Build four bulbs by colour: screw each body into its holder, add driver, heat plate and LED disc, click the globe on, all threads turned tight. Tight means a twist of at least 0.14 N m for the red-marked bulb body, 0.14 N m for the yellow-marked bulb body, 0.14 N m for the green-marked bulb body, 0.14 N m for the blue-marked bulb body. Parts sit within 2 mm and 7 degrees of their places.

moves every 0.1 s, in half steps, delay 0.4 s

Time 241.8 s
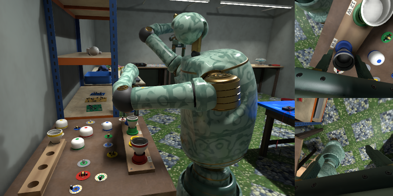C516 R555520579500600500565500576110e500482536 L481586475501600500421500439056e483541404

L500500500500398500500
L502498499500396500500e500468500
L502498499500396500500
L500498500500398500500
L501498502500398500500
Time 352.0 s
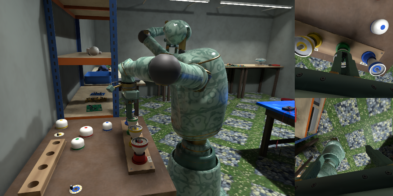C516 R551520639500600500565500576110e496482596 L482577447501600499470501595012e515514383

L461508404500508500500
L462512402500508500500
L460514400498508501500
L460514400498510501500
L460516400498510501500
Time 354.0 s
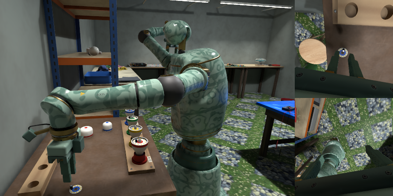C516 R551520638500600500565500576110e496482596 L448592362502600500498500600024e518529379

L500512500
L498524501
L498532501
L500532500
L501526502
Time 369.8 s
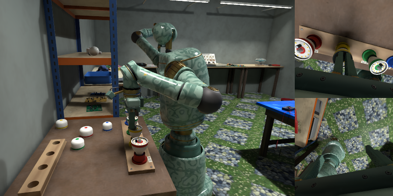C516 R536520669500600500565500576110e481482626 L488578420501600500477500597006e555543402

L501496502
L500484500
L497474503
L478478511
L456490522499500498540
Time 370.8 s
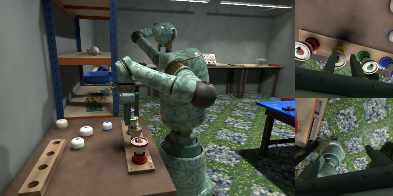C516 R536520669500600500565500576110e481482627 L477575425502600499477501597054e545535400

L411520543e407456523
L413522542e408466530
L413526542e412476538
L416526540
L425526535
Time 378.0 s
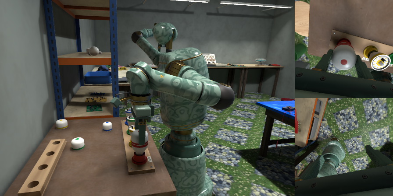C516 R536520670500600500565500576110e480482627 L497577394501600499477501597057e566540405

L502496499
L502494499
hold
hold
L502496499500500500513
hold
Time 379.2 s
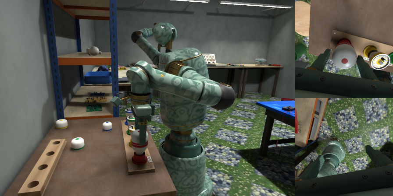C516 R536520669500600500565500576110e481482626 L498575394501600500477501597070e566539405

L435492547
L420500557
L412504563
L412508563
L412510563
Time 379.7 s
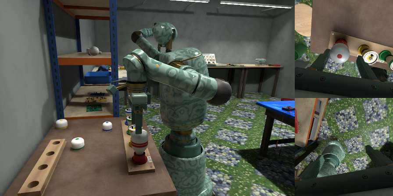C516 R536520669500600500565500576110e481482627 L491567398501600500477501597070e557533402

L414512562
L414514562
L412514561
L411514562
L412514563
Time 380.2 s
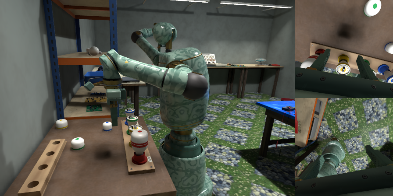C516 R536520669500600500565500576110e481482627 L467570415501600499477501597070e533529400

L414516562
L414516559
L414518559
L412518561
L411520562
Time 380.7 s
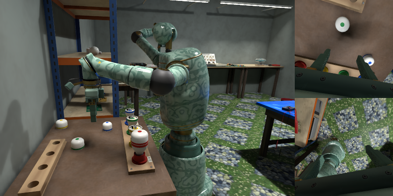C516 R536520669500600500565500576110e481482627 L443574433502600499477501597070e507528408

L414520559
L414522559
L414522559
L416526558
L423526552
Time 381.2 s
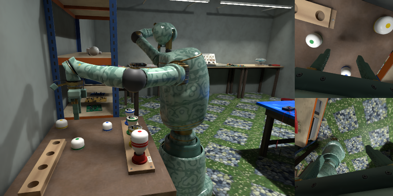C516 R536520669500600500565500576110e481482627 L420580450502600500477501597070e483529425

L441526539
L458524528
L478512511
hold
L497498497
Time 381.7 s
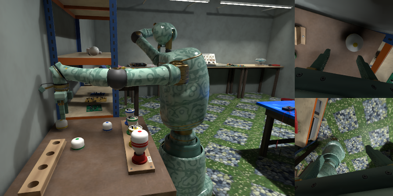C516 R536520669500600500565500576110e481482626 L397588466502600500477500597070e467533452

hold
hold
L502508499
L500520500
L500528500
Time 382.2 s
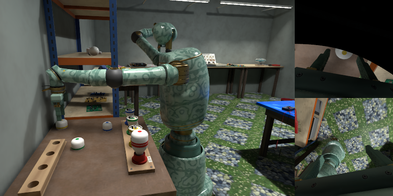C516 R536520669500600500565500576110e481482626 L394590468501600500477501597070e465534458

L500530500
L500528500
L500526500
L502520499
L500514500
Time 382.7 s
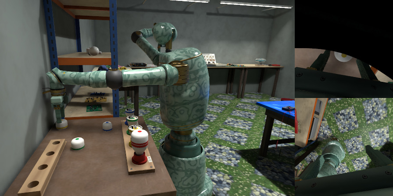C516 R536520669500600500565500576110e481482627 L394594468501600499477501597070e465536458

hold
hold
hold
L503500500500500500476
hold
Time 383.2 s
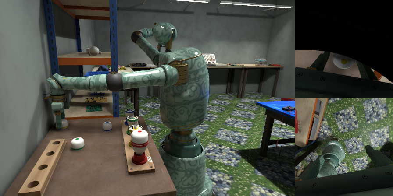C516 R536520669500600500565500576110e481482627 L394600468501600500477501597070e465539460

hold
hold
L505490496
L515472493500500500492
L533458483e519474429
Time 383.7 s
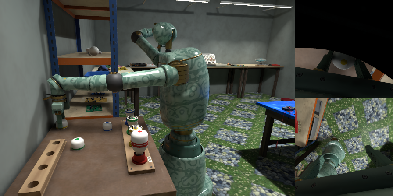C516 R536520669500600500565500576110e481482627 L394600468501600499477501597053e465539459

L555452469
L575454458
L583458456
L588462455
L588466455
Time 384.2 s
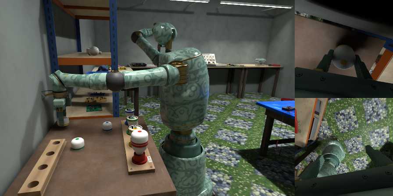C516 R536520669500600500565500576110e481482627 L400593464500600499477501597053e470535445

L588468452
L588472452
L588472452
L591474450
L591476452
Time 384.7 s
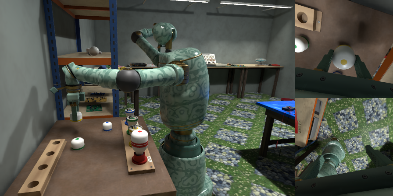C516 R536520669500600500565500576110e481482627 L423583452500600499477501597053e488530420

L591476452
L589476451
L589478451
L591480452
L591482452
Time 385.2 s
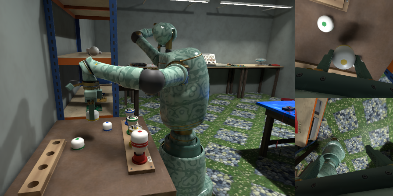C516 R536520669500600500565500576110e481482627 L450575438500600499477501597053e511528406

L588484452
L584484453
L573490459
L558494470
L537498479
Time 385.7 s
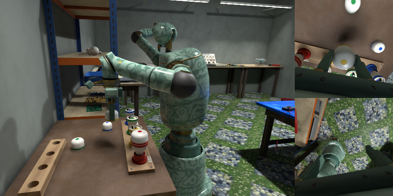C516 R536520669500600500565500576110e481482627 L473570425500600499477501597053e537529400

hold
L503500497
hold
hold
L519502505
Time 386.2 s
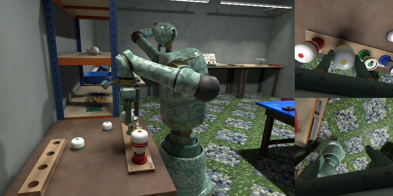C516 R536520669500600500565500576110e481482627 L484569419501600499477501597053e551531401

L537508510e534512506
L537514510e532516507
L528518508
L515522503
L506522500
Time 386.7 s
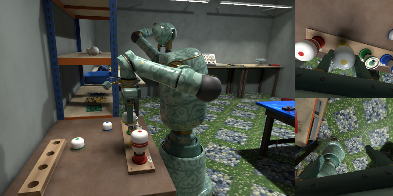C516 R536520669500600500565500576110e480482626 L489570420500600499477501597053e555532401

L501518502
L500512500
L502508499
L502506499
L501508502
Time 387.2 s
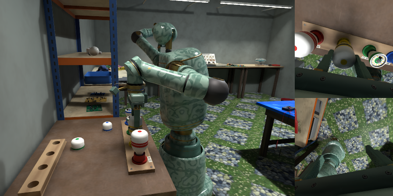C516 R536520669500600500565500576110e481482627 L492576421501600499477501597053e560535402

L500512500
L500518500
L500522500
L500526500
L500528500
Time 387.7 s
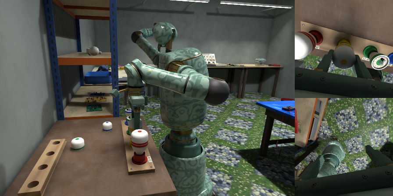C516 R536520669500600500565500576110e481482626 L492577421500600499477501597053e560535402

hold
hold
L502518499
L502510499
L500502500
L501496502
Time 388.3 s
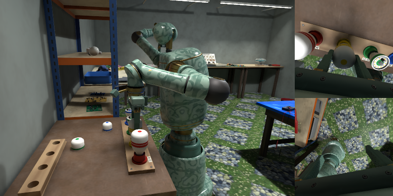C516 R536520669500600500565500576110e480482626 L492577421500600499477501597053e560535402

L501494502
hold
hold
L500496500502500499513
hold
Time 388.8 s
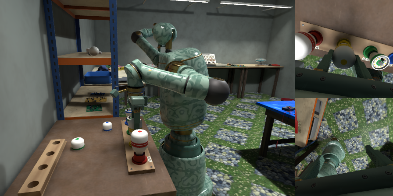C516 R536520669500600500565500576110e481482627 L492577421500600499477501597053e560535403

L503486500
L503476500e492500499
L500464500
L497460503
L486462514
L472468529500500500496
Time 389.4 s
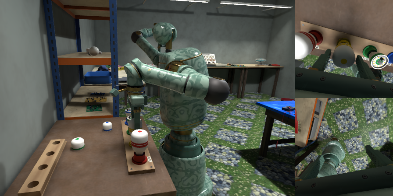C516 R536520669500600500565500576110e481482627 L492575421501600500477500597066e560534402

L451488547
L434508561
L426522567
L429528568500500500500
L429534568
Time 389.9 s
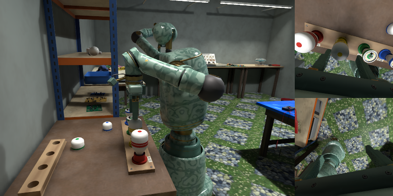C516 R536520669500600500565500576110e481482627 L485566427501600500477501597062e549530400

L430538566
L430542566e409500522
L432546565
L435546560
L443548553
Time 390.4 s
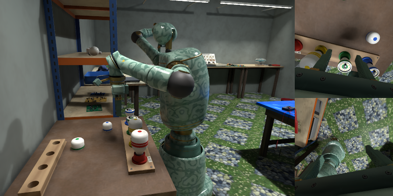C516 R536520669500600500565500576110e481482627 L466574445502600499477501597062e522529402

L454542541
L469534529
L486520514
hold
hold
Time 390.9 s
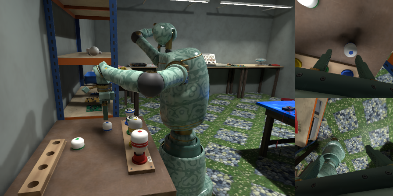C516 R536520669500600500565500576110e481482626 L451586460502600499477501597062e501532410

B499500500
B493499500
L500498500 B485498500
B483497500
B490498500
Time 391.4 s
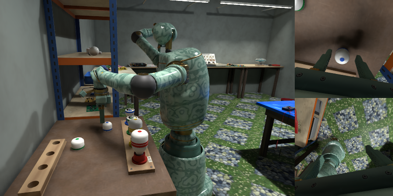C516 R536520669500600500565500576110e481482626 L448589462501600500477501597062e499533412

hold
hold
hold
hold
L503498500
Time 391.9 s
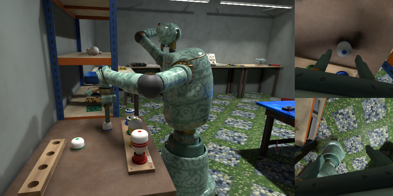C516 R543520670499600500565500576110e486482628 L454588464500600499477501597062e505533413

hold
hold
hold
hold
L501510502
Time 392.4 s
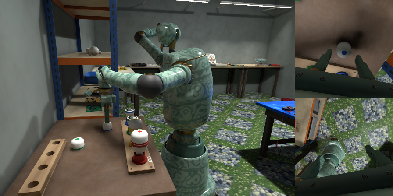C516 R542520670500600500565500576110e486482628 L453589463501600500477501597062e505533413

L501520502
L503528500
L502530499
L500530500
L500526500
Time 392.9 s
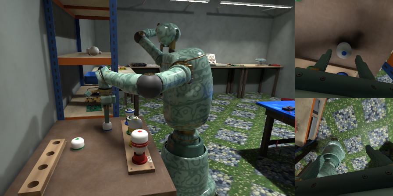C516 R542520670500600500565500576110e486482628 L453591464501600500477501597062e504534413

L501520502
L502514499
hold
hold
hold
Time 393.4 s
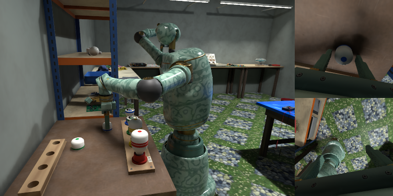C516 R542520670500600500565500576110e486482628 L454598463501600499477501597062e504538413

L501498502500500500476
hold
L500500500
hold
L503490500
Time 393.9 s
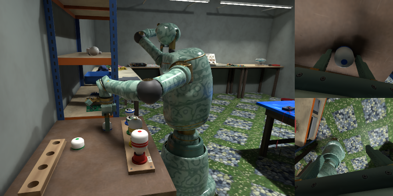C516 R542520670500600500565500576110e486482628 L454600463501600500477501597061e505538413

L504470502500500500492
L511448507
L523430512
L534422516
L546420521
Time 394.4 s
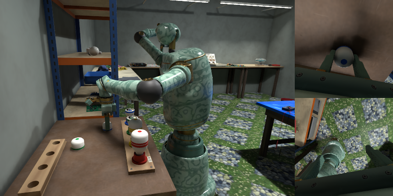C516 R542520670500600500565500576110e486482628 L454597464501600500477501597045e505537413

L552426524
L556432526
L553450526
L545470522
L531484515
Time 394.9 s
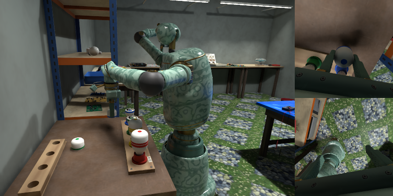C516 R542520670500600500565500576110e486482628 L462579468500600500477500597045e507527411

hold
hold
hold
L519504505
L539508509
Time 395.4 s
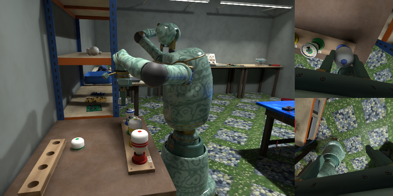C516 R542520670500600500565500576110e486482628 L473569473501600499477501597045e509522411

L539514509
L528518508
L515522503
L506522500
L503518500
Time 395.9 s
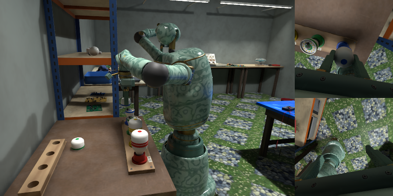C516 R542520670500600500565500576110e486482628 L478570474500600499477501597045e510523410

L500512500
L500508500
L502506499
L502508499
L502514499
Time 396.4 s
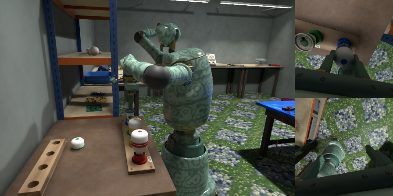C516 R542520670500600500565500576110e486482628 L481576475501600500477501597045e511525410

L502518499
L502524499
L502526499
L499528498
hold
